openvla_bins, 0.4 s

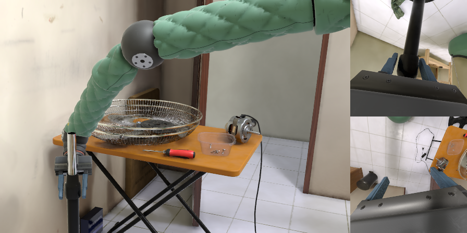R 629 -383 1388, -4 97 24, -100 -2 -9, 110. L -309 235 1242, 10 82 -56, 99 -1 16, 56. Camera 1093, 4 -97 -25

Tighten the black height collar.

128 128 128 128 128 128 255 128 128 128 128 128 128 108
